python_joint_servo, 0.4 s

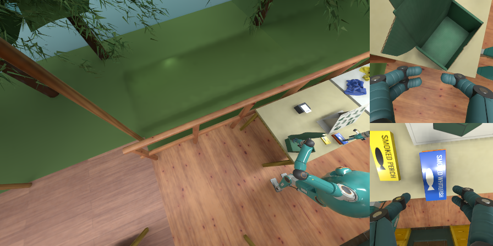R joints 119 106 -119 111 -79 68 -69, 388 -455 106, -1 1 -100, 5 -100 -1, 83, tips 0 -51 146, 12 50 147, -12 49 146. L joints 88 73 -55 102 -76 81 -115, 510 195 206, 10 -33 -94, -96 -27 0, 33, tips 0 25 129, 12 -25 131, -12 -25 131. Torso joints 446. Base. Camera 544 1367 1616, 38 -5 -92, -29 -96 -7
right.servo_j([2.084, 1.846, -2.072, 1.945, -1.384, 1.195, -1.212])
right.gripper.move(0.083)
right.move_thumb(0.000, -0.051, 0.146)
right.move_index(0.012, 0.050, 0.147)
right.move_middle(-0.012, 0.049, 0.146)
left.servo_j([1.535, 1.283, -0.952, 1.779, -1.331, 1.408, -2.013])
left.gripper.move(0.033)
left.move_thumb(0.000, 0.025, 0.129)
left.move_index(0.012, -0.025, 0.131)
left.move_middle(-0.012, -0.025, 0.131)
torso.move(0.446)
base.move(0.000, 0.000, 0.000)

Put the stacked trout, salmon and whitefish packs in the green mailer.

right.servo_j([2.085, 1.848, -2.071, 1.951, -1.387, 1.196, -1.207])
right.move_index(0.012, 0.049, 0.146)
left.servo_j([1.533, 1.286, -0.952, 1.781, -1.330, 1.408, -2.014])
left.move_middle(-0.012, -0.024, 0.131)
base.move(0.009, -0.013, 0.025)
